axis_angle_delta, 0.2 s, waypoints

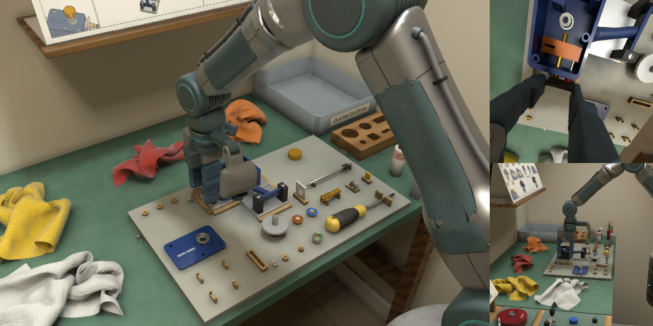R 596 13 64, -1 -1 -100, -99 12 0, 43. Base. Camera 13 436 695, 59 -53 -60, -66 -75 0

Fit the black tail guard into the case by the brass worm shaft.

position: 0.0 -0.1 -0.2; gripper: 4.1
base: 0.0 0.0 0.0
